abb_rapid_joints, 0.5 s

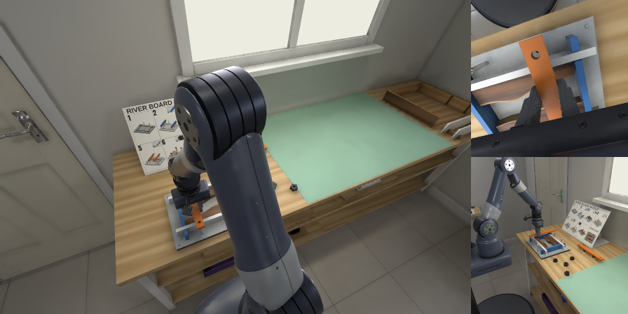R joints -12 34 105 0 41 15, 427 80 872, 0 0 -100, 4 100 0, 26. Torso joints 496. Base. Camera 14 120 1524, 64 -30 -71, -42 -91 0
MoveAbsJ [-12.3,34.0,105.2,-0.3,40.8,14.8], vmax, fine, tool0;
g_MoveTo 25.6;
Set_torso [496.0];
Set_base [0.0,0.0,0.0];

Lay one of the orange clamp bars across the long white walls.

MoveAbsJ [-12.5,34.8,105.5,-0.2,40.0,14.6], vmax, fine, tool0;
g_MoveTo 0.4;
Set_base [0.1,0.0,0.0];
